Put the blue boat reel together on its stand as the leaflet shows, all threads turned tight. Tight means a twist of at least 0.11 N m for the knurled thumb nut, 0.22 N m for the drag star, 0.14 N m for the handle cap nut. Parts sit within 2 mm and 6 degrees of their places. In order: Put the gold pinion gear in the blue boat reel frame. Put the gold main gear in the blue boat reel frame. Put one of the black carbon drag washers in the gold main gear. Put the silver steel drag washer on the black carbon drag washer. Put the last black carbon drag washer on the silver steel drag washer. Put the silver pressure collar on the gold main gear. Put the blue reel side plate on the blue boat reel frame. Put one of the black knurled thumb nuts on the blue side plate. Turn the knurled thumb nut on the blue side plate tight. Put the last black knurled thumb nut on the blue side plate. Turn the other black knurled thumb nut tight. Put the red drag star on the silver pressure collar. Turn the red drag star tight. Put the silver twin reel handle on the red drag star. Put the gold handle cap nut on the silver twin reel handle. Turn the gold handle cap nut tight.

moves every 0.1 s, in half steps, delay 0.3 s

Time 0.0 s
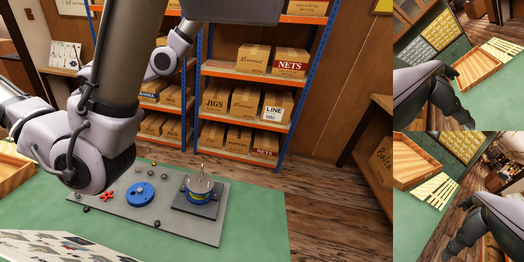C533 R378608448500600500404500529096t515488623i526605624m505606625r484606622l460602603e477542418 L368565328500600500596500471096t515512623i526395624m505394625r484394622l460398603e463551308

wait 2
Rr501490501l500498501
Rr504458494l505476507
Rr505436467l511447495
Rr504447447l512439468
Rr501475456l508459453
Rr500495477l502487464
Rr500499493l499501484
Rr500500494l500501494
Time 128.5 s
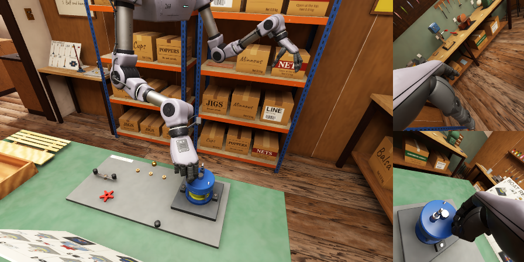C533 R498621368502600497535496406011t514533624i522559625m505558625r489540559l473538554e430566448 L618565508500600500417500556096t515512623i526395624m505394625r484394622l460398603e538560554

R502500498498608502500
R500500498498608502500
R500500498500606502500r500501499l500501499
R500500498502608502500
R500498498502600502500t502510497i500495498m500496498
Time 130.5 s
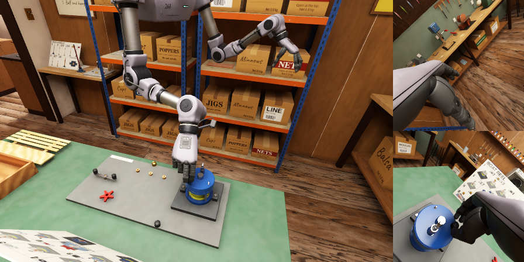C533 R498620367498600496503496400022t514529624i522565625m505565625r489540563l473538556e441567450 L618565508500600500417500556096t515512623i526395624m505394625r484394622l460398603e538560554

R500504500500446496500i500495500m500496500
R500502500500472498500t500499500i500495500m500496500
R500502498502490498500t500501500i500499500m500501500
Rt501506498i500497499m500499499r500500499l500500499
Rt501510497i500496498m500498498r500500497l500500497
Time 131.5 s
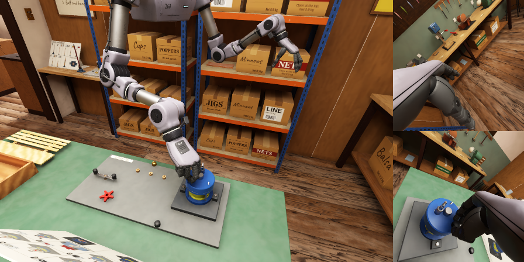C533 R498621368503600497567496426013t515532624i522560625m505560624r489540564l473538557e422563443 L618565508500600500417500556096t515512623i526395624m505394625r484394622l460398603e538560554

R500500498500606502500t502513496i499493497m500496498r500500497l500501498
R500500498498608502500t502514496i499492497m500495498l500501498
R500500498498608502500r500501497l500501498
R500500498500606502500t503515496l500501498
R500500498500606502500
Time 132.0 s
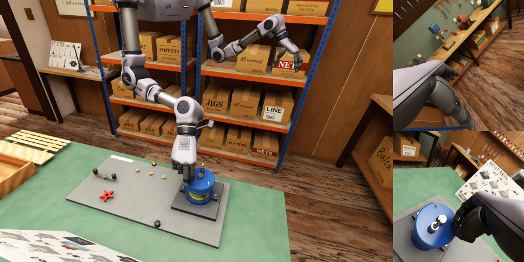C533 R498621367500600496486496401011t514533624i522559625m505559624r489540559l473538554e439567450 L618565508500600500417500556096t515512623i526395624m505394625r484394622l460398603e538560554

R498500498502606502500r500501499l500501499
R498500498502608502500
R498500500502600502500t502509498i500495499m500497499
R498500500502582502500t500501500i500499500m500499500
R498498500502550500500t500499500i500501500m500501500r500499501
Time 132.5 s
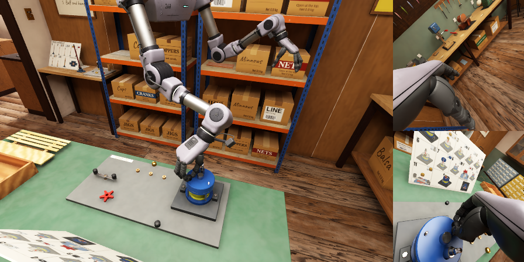C533 R498621367497600498414496449011t514533624i522559625m505559624r488541557l472539552e466561440 L618565508500600500417500556096t515512623i526395624m505394625r484394622l460398603e538560554

R498498500502498500500
R500498502502448500500t501499499m500501499
R500498504500416500500i500501500
R500496502500400500500t500498500i500502500m500502500
R498498502500394500500
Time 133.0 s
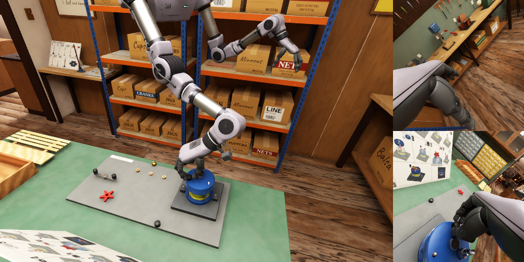C533 R498621367496600500400496494014t514531624i522560625m505560624r488541557l472540551e477551428 L618565508500600500417500556096t515512623i526395624m505394625r484394622l460398603e538560554

R500500502498396500500i500503500m500502501r500500503l500499503
R500500502498394500500t501499500i500503500m500502501r500499505l500499504
R498500502500392500500t501499500m500503501r500499506l500499505
R498500500500392500500r500500506l500499505
R498500500500394498500r500500504
